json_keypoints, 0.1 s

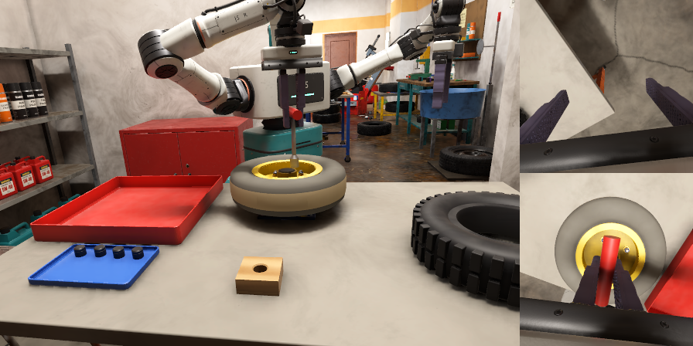R 382 -252 1078, 0 0 -100, -50 -86 0, 21. L 470 249 1078, 0 0 -100, -34 94 0, 128. Base. Camera 973 -776 1197, -78 55 -29, 59 80 -6
{"right": {"points": [382.0, -252.2, 1198.2, 392.6, -234.9, 1078.2, 372.1, -270.1, 1078.2]}, "left": {"points": [469.6, 249.1, 1197.9, 444.4, 318.8, 1078.0, 495.3, 179.8, 1077.9]}, "base": [0.0, 0.0, 0.000]}

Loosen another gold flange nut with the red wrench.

{"right": {"points": [371.1, -251.3, 1199.2, 379.7, -246.4, 1079.2, 362.8, -257.0, 1079.2]}, "left": {"points": [469.5, 249.3, 1197.7, 444.3, 319.0, 1077.8, 495.2, 180.0, 1077.6]}, "base": [0.1, -0.1, 0.000]}
